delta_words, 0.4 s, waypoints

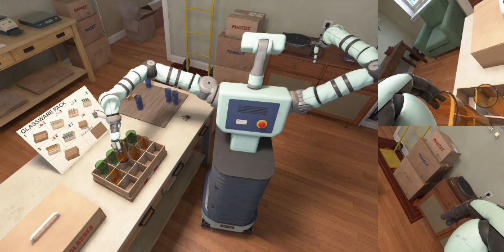R 709 614 1153, 0 100 0, 16 0 99, 81, tips 13 -10 103, 18 89 104, 3 90 105. L -330 752 618, 0 100 1, -29 -1 96, 48, tips 12 -9 104, 18 -70 105, 3 -70 105. Base. Camera 1768, -1 71 70, 100 1 0

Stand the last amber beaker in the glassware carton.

R away 1 L right 1 down 79 away 4 tipaway 0 close 15t501481498i498513498m501508498
